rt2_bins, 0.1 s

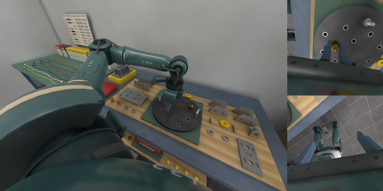R 303 -180 344, 0 0 -100, 0 -100 0, 110. L 392 232 95, -2 0 -100, 94 35 -2, 19. Base. Head 49 40. Camera 85 64 443, 50 58 -64, 76 -65 0

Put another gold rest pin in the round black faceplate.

0 128 128 128 128 128 128 0 139 111 129 128 128 128 233 128 128 128 128 128
